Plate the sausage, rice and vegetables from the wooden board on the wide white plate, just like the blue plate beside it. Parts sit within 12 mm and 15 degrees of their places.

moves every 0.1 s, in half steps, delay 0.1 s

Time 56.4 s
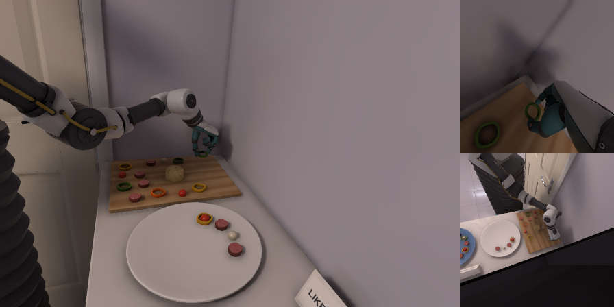C523 R488590460500600500575500567021t515521624i515572625m506544567r490541560l479540554e422547381

R535486383500504500500
R535494380499504501500
R535496380499504501500r500501499
R535496380500504500500
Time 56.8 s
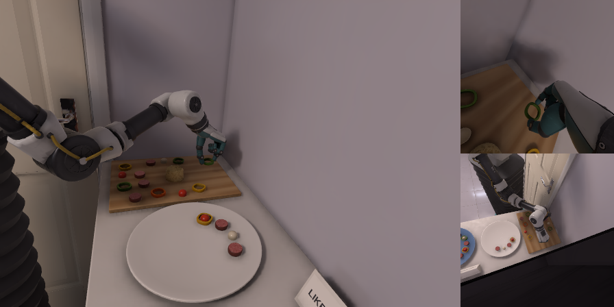C523 R495588438500600500576500565022t515521624i515572625m506544566r490541560l479540554e425558365

R534496382500504500500
R535496380500504500500
R537496379500504500500
R537498379500506500500
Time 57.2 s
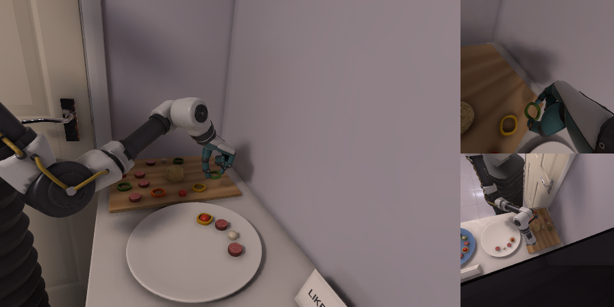C523 R502588415500600501578500563022t515521624i515572625m506544566r490542559l479540554e433563344

R535498380
R535496380499504501500
R535496380499504501500
R535502383500506500500
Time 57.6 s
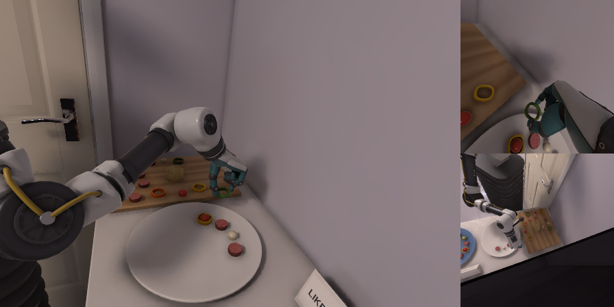C523 R509588392500600500580500560022t515521624i515572625m506544566r490542559l479540554e444559315

R533514387
R527530407500504500500
R519548435
R509552465
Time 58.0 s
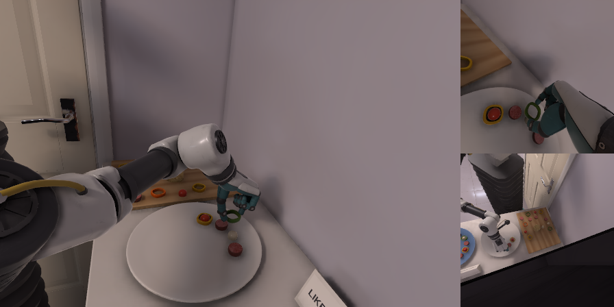C523 R515592372500600500582500558022t515521624i515572625m506544566r490542559l479540554e455538288

R504544486
R500528500
R500518503t501505499i500495499
R499510501t500502500i500498500
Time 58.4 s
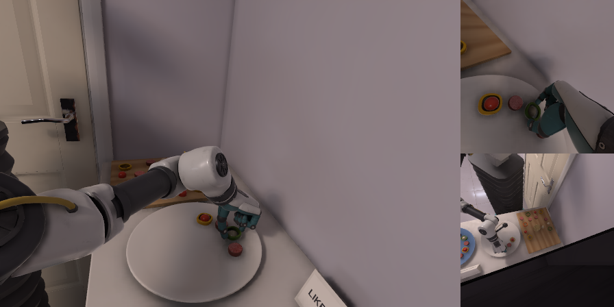C523 R516600369500600500582500558022t515521624i515572625m506544566r490542559l479540554e452541287

Rt500499500i500501500
R499500501t500497500i500503500
Rt500496500i500504500
hold
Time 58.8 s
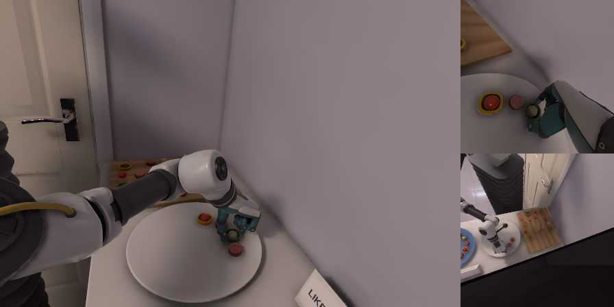C523 R516602369500600500582500558025t515519624i515574625m506544566r490542559l479540554e450542288

R499498501i500502500m500499503r500500502l500500502
Rm500499505r500498503
Ri500501500m500500506r500498504
Rm500500504r500498503l500500502
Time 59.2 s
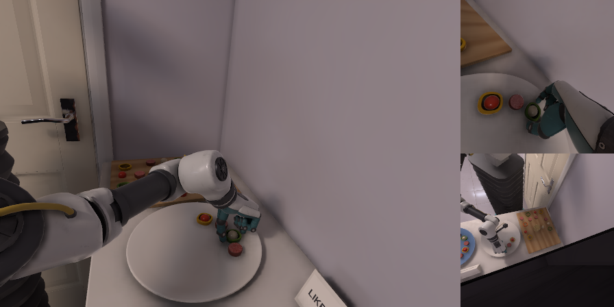C523 R516602369500600500582500558028t515517624i515577625m506543570r490541562l478540555e450543288

Rm500500503r500500502
R498498504r500500502l500500502
hold
Rr500500502
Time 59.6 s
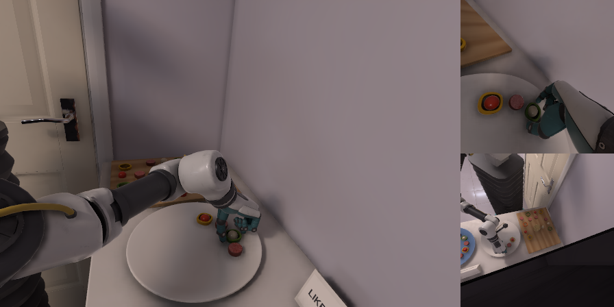C523 R516602369500600500582500558028t515517624i515577625m506543574r491540565l478540558e450543288

Rl501499502
hold
R499494501l500499501
R499484501
R494470505500496500500
R488444516500488500500
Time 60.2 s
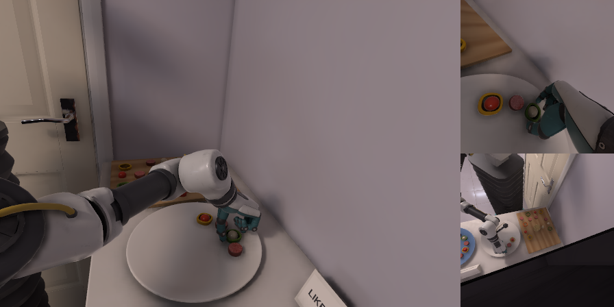C523 R516601369500600500582500558029t515517624i515577625m506543574r491540566l479539560e451543288

R474430534499478499500t500502500i500498500
R455434561500470500500t500505499i500495499m500500499r500501499l501500499
R439456581500464500500t500505500i500495500m500500501r500501500l501500500
R429476595500462500500t500504500m500500499r500500499
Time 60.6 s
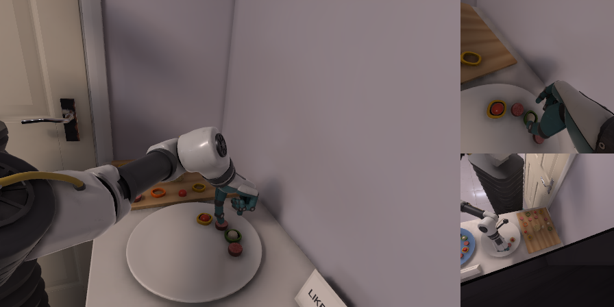C523 R512590374500600500574500567025t515519624i515575625m506543574r491540566l479539559e456536287

R429490598500462500500t500499500i500500501m499500500r499500500
R429494598499464501500t500502500i500497500
R429496598500462500500t500501500i500499500m500500501
R429498598500462500500t500501500
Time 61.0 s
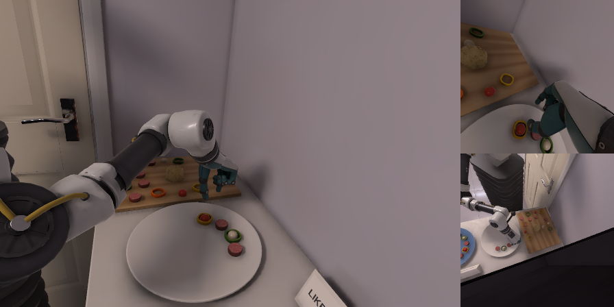C523 R499587393500600500555500583021t515521624i515572626m506543573r490540566l479539559e447554303

R428500599500462500500
R428498599500462500500
R428496596500462500500
R428496596500462500500
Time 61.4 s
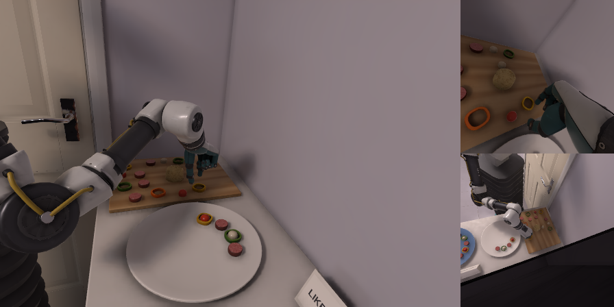C523 R486588411500600500533500594020t515522624i515572626m506543574r490540566l479539560e435564327

R426496598500462500500
R426498598500462500500
R428496596500462500500
R428496596500462500500
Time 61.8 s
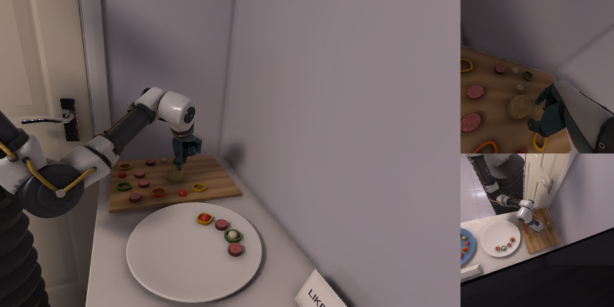C523 R472588430500600500508500600020t515522624i515572626m506543574r490540566l479539560e425565348

R429498595501464499500
R433502590501466499500
R439504579500468500500
R454508560500476500500
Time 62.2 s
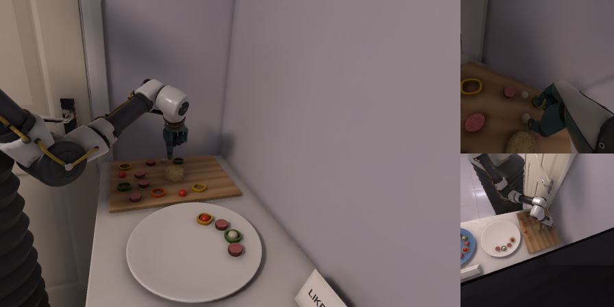C523 R459588448500600500484500599020t515522624i515572626m506543574r490540566l479539560e417560366

R470510538500484500500
R483510517503492500500
R493506507503494500500
R496506501
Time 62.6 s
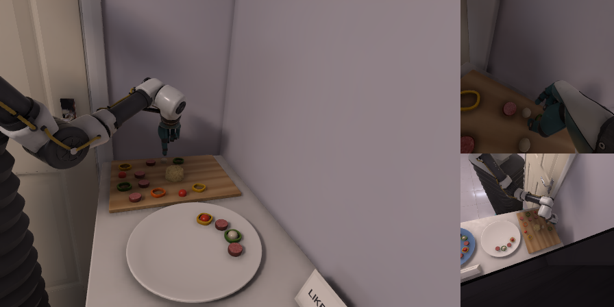C523 R453590457500600500472500596020t515522624i515572626m506543574r490540566l479539560e415556373

R496504501500498500500
hold
hold
hold
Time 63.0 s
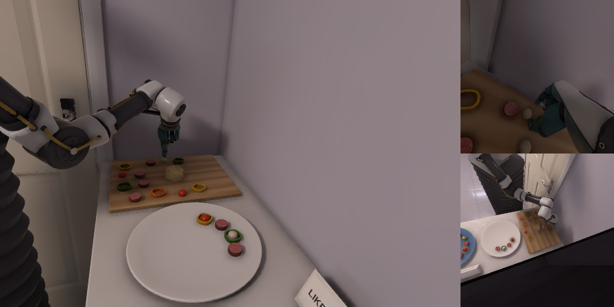C523 R452592458500600500470500595020t515522624i515572626m506543574r490540566l479539560e415556373

hold
hold
hold
R497496497
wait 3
R499512499
R499526499i500499500
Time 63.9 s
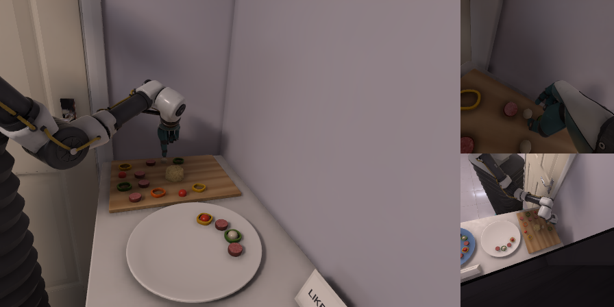C523 R452592457500600500470500595020t515522624i515572626m506543574r490540566l479539560e415556373

R499538499t500504500i500494499m500500499r500500499l500500499
R497536500i500494500m500501500r501500500l500500501
R497526500t500504500i500495500l500500501
R497512500t500504500i500496500m500500501r500500501
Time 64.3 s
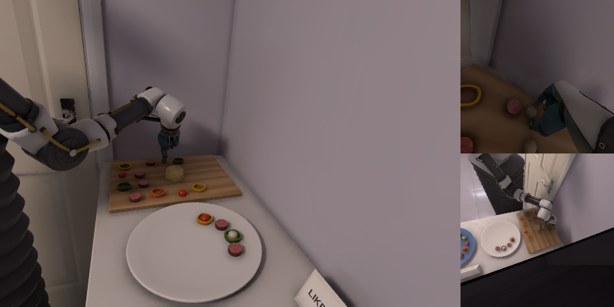C523 R452598457500600500470500595015t515525624i515567625m506543574r490540565l479539559e415556372

Ri500495500
Rt500504500i500495500l500500499
Rt500504500i500497500
Rt500503499i500496499m500500499r500500499
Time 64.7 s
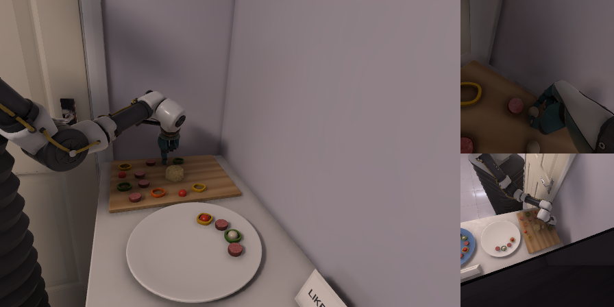C523 R452600457500600500470500595010t515528624i515563626m506543574r490540566l479539560e415557372

Rt500505499i501494498m500500497r500500497l500500498
R499492499l501500497
R499482499t500507498i501493498m500500497r500500497
R504462486500506500500m500500497r500500497l501501498
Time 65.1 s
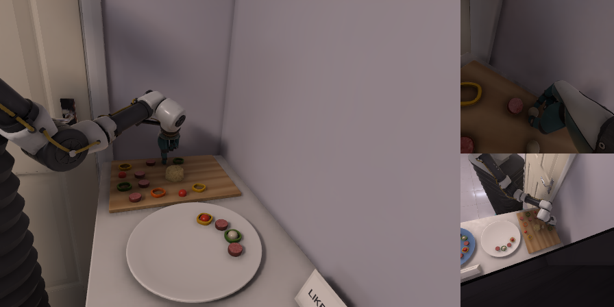C523 R452599457500600500470500595009t515529625i516561625m506544572r490540563l479539557e415557372

R509438465500514500500i501494499m500500497r500500497l500500498
R516434434500524500500t501506499m500500497r500501498l500501498
R524450406500528500500
R532474386500532500500
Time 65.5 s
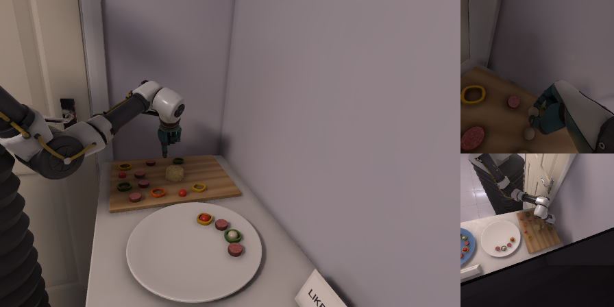C523 R455589449500600500480500598008t515529624i516561626m507544568r490540560l479540555e415559368

R537488379500532500500m500500498r500501499l500500499
R535496380499532501500
R534498379497532500500
R534498379497532500500
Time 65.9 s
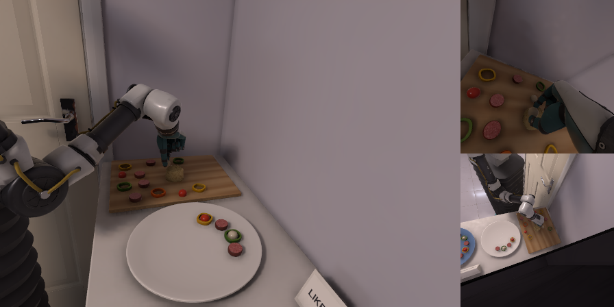C523 R462588426500600501502499600008t515529624i516561626m507544566r490542559l479540554e417567348

R534498379500532500500
R535498380500532500500
R535498380500532500500
R532498388500530500500
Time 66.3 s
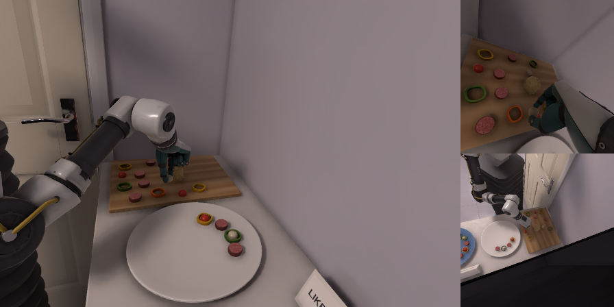C523 R469588403500600500523500597008t515529624i516561626m507544566r490542559l478540554e425568319

R528500400500526500500
R525504414499524501500
R523510423499522501500
R519526435500520500500
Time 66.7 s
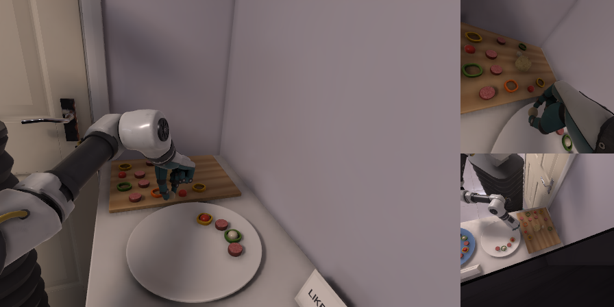C523 R475589382500600500541500591008t515529624i516561626m507544566r490542559l478540554e444545283

R516544448500518500500
R509552465500516500500
R504548483t502507498
R499534499
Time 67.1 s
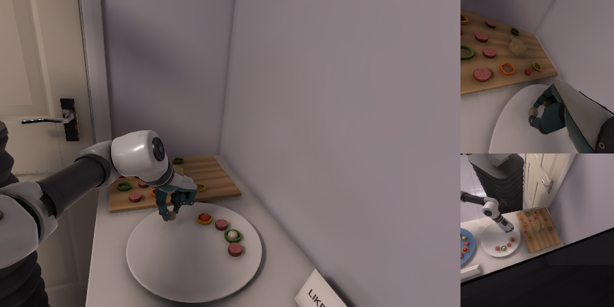C523 R478596374500600501550500587008t515529624i516561626m507544566r490542559l478540554e444538276

R500522503
R500514503t500503499i500497499
R500508503t499500500i500499500
Rt499498500i500502500
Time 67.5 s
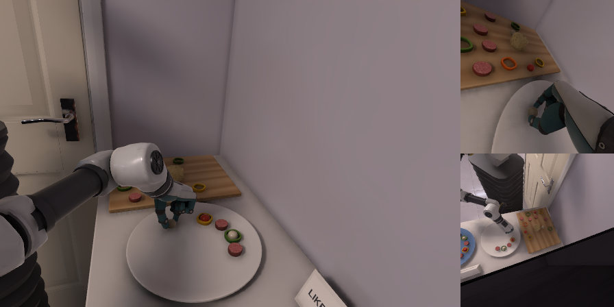C523 R478601374500600500550500587009t516529624i515562626m507544566r490542559l478540554e438545278

Rt500496500i500504500
Rt500494500i500508499m500500502r500500502l500500501
Rt500496500m500501503r500498503l500499503
Rt500499500i500503500m500501504r500498503l501498503
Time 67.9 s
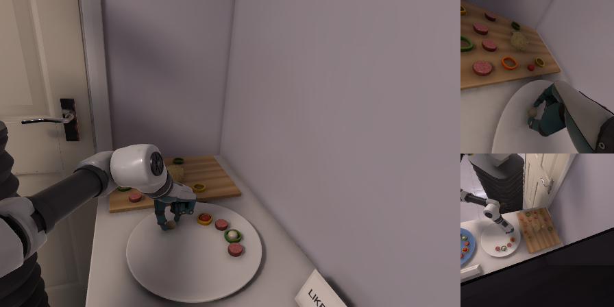C523 R478601374500600500550500587017t515524624i516568625m507544567r490541560l478540554e437546278

Rt500501500m500500505r500499503l501499503
Rm500499505
R500500503r500500502l500500502
R500500506i499500500r500500502
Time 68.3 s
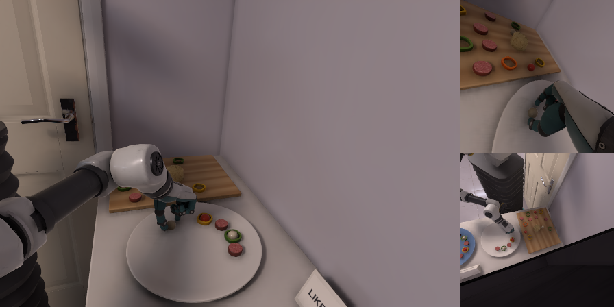C523 R478601374500600500550500587017t515524624i516570626m507544573r490540564l479539558e437546278

hold
Rl500500501
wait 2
R500488503
R500474506
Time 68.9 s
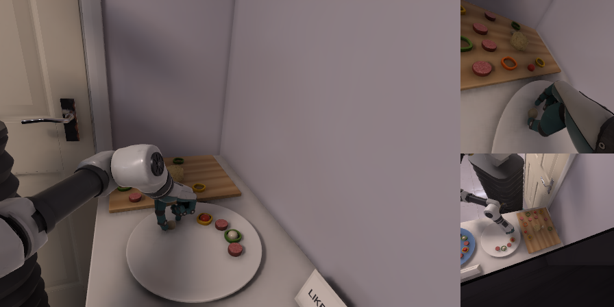C523 R478602374500600500550500587017t515524624i515570626m507544574r490540566l479539559e437546279

R496448520500496500500
R494430538500492500500t499494500i500505500
R491436565499490499500t499488500i500511500
R488454586499490499500t500490500
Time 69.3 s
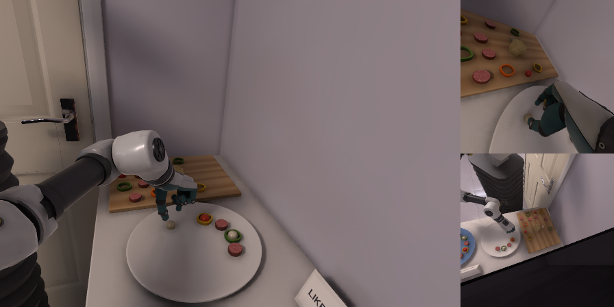C523 R477594377500600501548499588019t515523624i515571626m507544574r490540566l479539559e443542279

R481476605499490501500
R481488614499488501500
R480494622500486500500t500499500
R482498624500486500500
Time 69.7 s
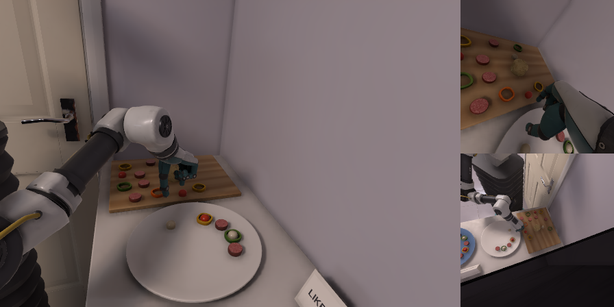C523 R475588395500600500542500591034t515513624i515580626m507544574r490540566l479539559e431563305

R482498624500486500500
R480498622500488500500
R479496623501488499500
R479496623501488499500
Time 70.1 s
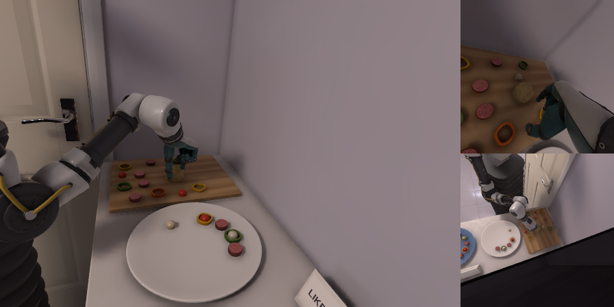C523 R472588419499600500533500594034t515513624i515581626m507544574r490540566l479539559e420569338

R479496623501486499500
R479498621499486499500
R481500616501488499500
R482502609501488499500
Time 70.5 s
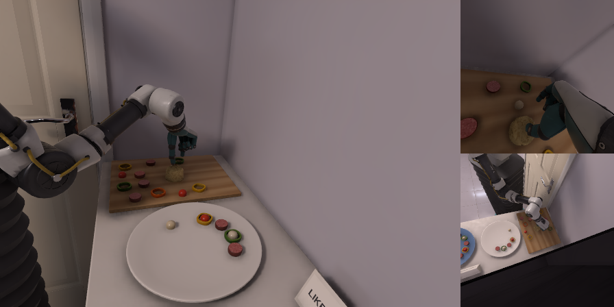C523 R468588442499600500525501597034t515513624i515581626m507544574r490540566l479539560e416563361

R485508586501492499500
R490512557501494499500
R493514528
R497508511501498499500
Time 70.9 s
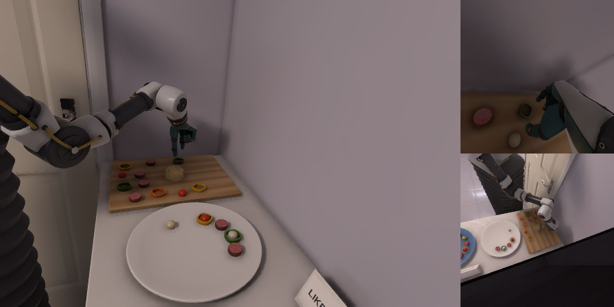C523 R465590460500600499518501598034t515513624i515581626m507544574r490540566l479539560e416555374

R497506503
hold
R497500500
hold
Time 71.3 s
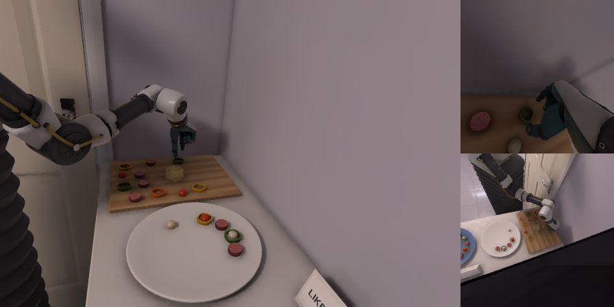C523 R465592462500600500518500598034t515512624i515581626m507544574r490540566l479539560e416554375

hold
hold
hold
R496496496
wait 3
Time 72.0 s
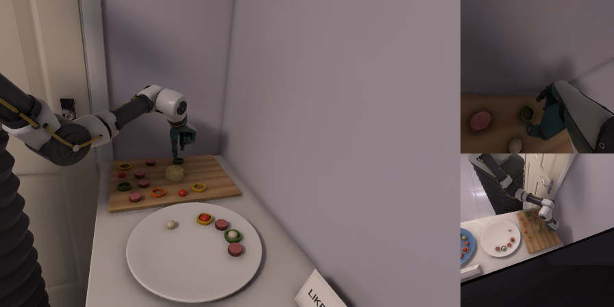C523 R465592461500600500518500598034t515512624i515581626m507544574r490540566l479539560e415555375

R499512499
R497526497t500501500i500499500
R497538497t500506500i500495500m500500499r500501499l500501499
R497534500t500505500m499500500r499500500l500501500
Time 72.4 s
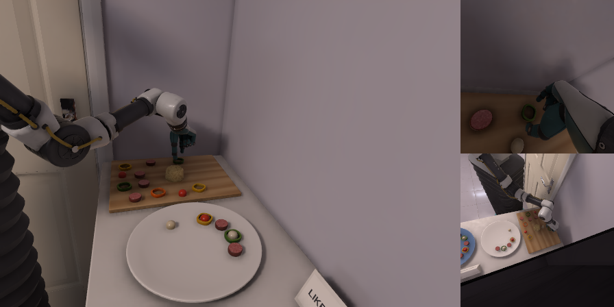C523 R465595461500600500518500598033t515513624i515580626m507544574r490540566l479539559e415555374

R497522500t500505500i500494500
R497510500t500504500i500494500m500500501r500500501
Rt500504500i500493500
Rt500504500i500493500
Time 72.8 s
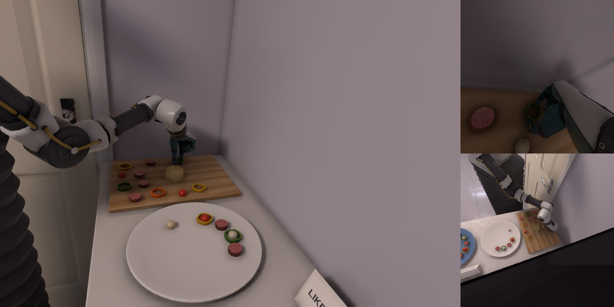C523 R465600461500600500518500598024t515519624i515573626m506543574r490540566l478540559e415556374

Ri501495499r500500499
Rt500505499i501494498m500500497r500500497l501500498
Rt500506499
R497492500t500508499i500493499m500500497r500500497l501500497
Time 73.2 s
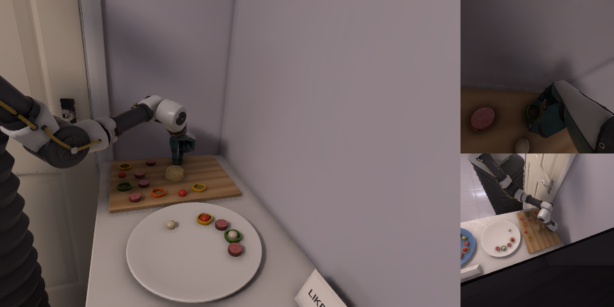C523 R465600461500600500518500598023t515519624i515571625m506544572r490540564l479540558e415555374

R497482500m500500497r500500497
R499462487500502500500m500500497r500500497l500500498
R502440466500506500500
R507436432500510500500i501493499m500500497r500501498l500501498
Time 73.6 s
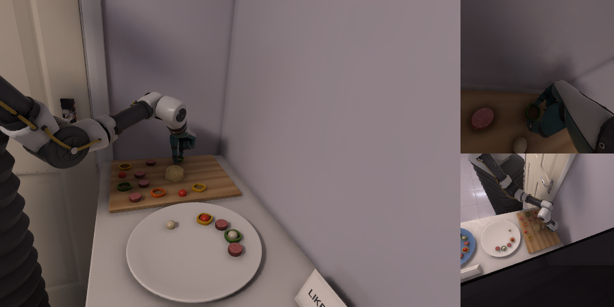C523 R465596460500600500518500598022t515520624i515570626m507544569r490540561l479540555e415556373

R511452404500514500500
R515474385500514500500
R514488378499514501500
R517494375499514501500
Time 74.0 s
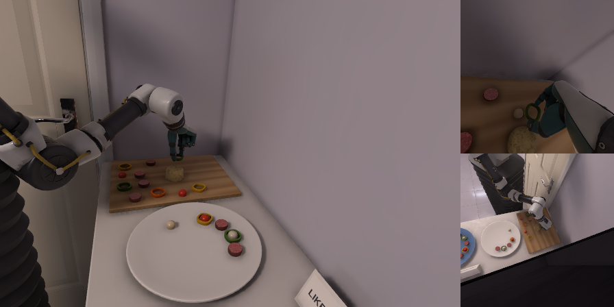C523 R468588442500600501527499596021t515520625i515570626m507544566r490541559l479541554e414562363

R516498376499516501500
R517498375500516500500
R516498376500514500500
R517498375500514500500
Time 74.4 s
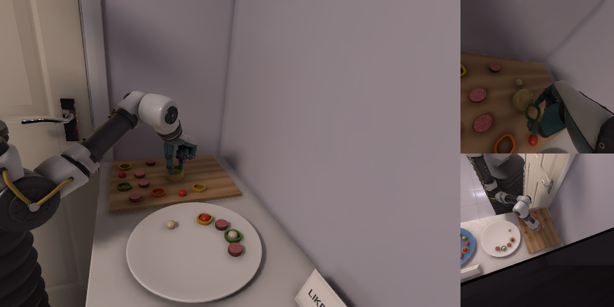C523 R471588418500600501537499593021t515520625i515570626m507544566r490541559l479541554e418569340

R516498376499514501500
R517498381499514501500
R515498388500514500500
R513504397500512500500
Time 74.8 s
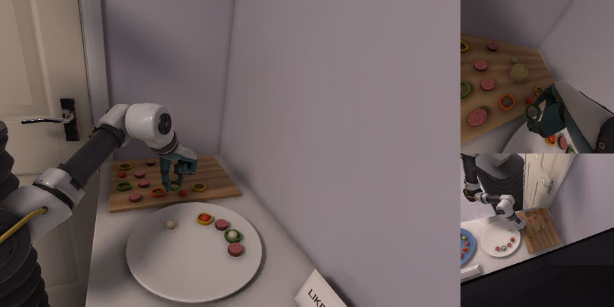C523 R475588394500600500545500589021t515520625i515570626m507544566r490541559l479541554e428565309

R511512407500512500500
R508526425499510501500
R506544444499510501500
R503552465
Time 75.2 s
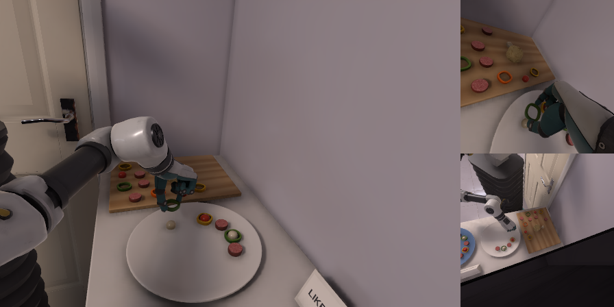C523 R477591377500600500552500586021t515520625i515570626m507544566r490541559l479541554e443543280

R501548483
R499534499
R500522503
R500512503t500503499i500497499
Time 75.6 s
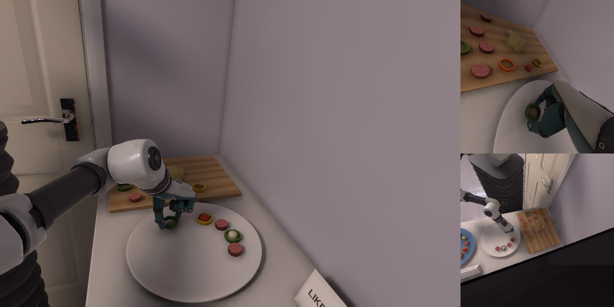C523 R477600374499600500553500585021t515520625i515570626m507544566r490541559l479541554e438544277

R501508501t499500500i500499500
Rt500498500i500502500
Rt500496500i500504500
Rt500495500i500508500m500500502r500500502l500499501
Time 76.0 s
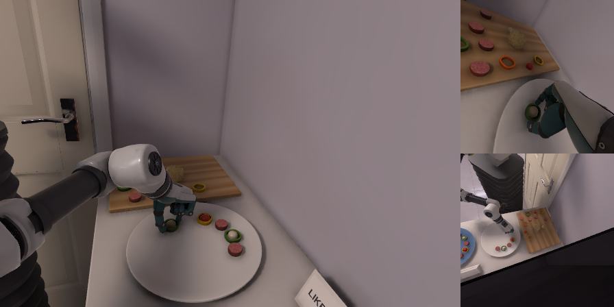C523 R478602374500600500553500585024t515518625i515572626m507544566r490541559l479541554e436546278

Rt500497500i500506500m500500505r500500503l500498503
Rt501500500i500502500m500500506r500500504
Rm500500505l501499502
Rt500501500r500500502l500500502
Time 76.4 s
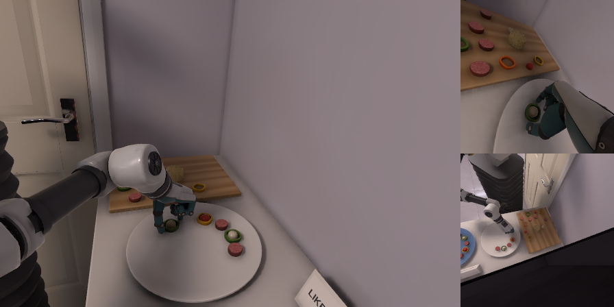C523 R478602374500600500553500585030t515515624i515578626m507543572r491541563l479539557e436546278

R498498504m500500502r499500502l500500502
R500500506
Rr500500502l500500501
hold
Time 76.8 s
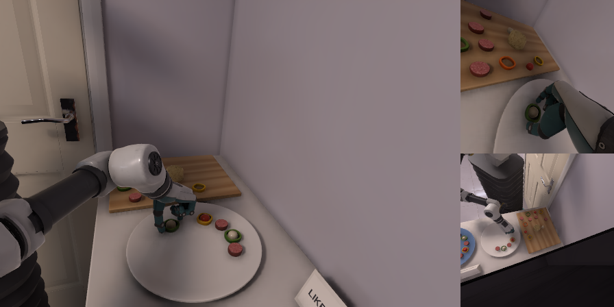C523 R478602374500600500553500585029t515516624i515577626m507543574r490541565l478539559e436547279

hold
R500488503
R501472504
R499444511499506499500
R499424523500512500500t500495500i500505500
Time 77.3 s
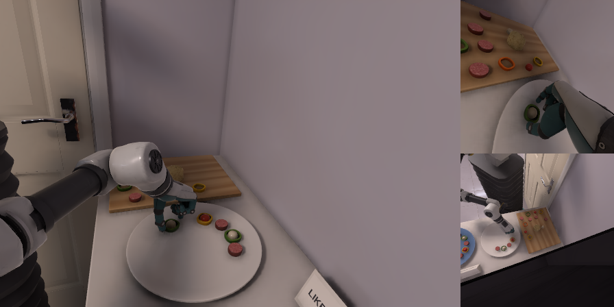C523 R478600374500600500553500585029t515516624i515577626m507543574r490541566l478539559e438545278

R500420543500516500500t500489500i500512500
R504432558500516500500
R504450577500516500500
R504466585499516499500
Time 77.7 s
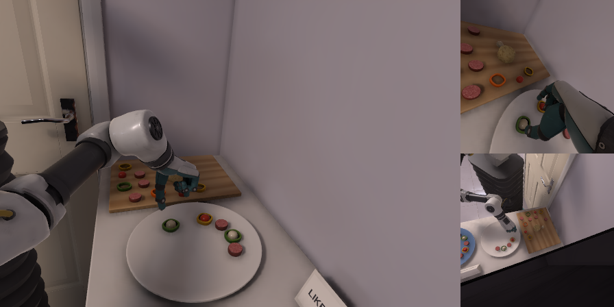C523 R478586380500600500561500579043t515507625i515588626m507543574r490541566l478539559e441548284

R503480596500516500500
R504488604500518500500
R506494615500520500500
R506496621499522499500
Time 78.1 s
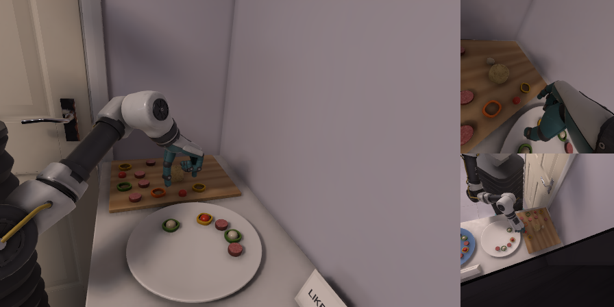C523 R480582397500600501569500572046t515505624i515589626m507543574r490541566l478539559e426568317

R506496624499522499500
R506496624499522499500
R506498624499522499500
R504498622501522499500
